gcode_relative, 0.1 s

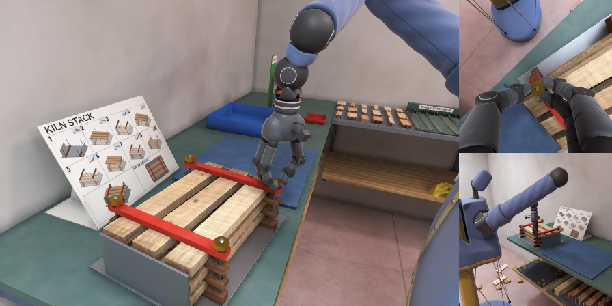R 514 -26 1011, 0 0 -100, 49 87 0, 16, tips 0 -19 176, 15 19 178, -15 18 178. Base. Camera 193 617 1372, 55 -74 -39, -79 -61 5

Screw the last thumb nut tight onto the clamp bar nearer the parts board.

G91 G1 X0.0 Y0.0 Z0.0 A-0.2 B-0.1 C-6.4 S1.5
M100 (thumb) 0.0 -9.5 4.0
M100 (index) 0.0 8.0 3.0
M100 (middle) 0.0 8.5 3.5
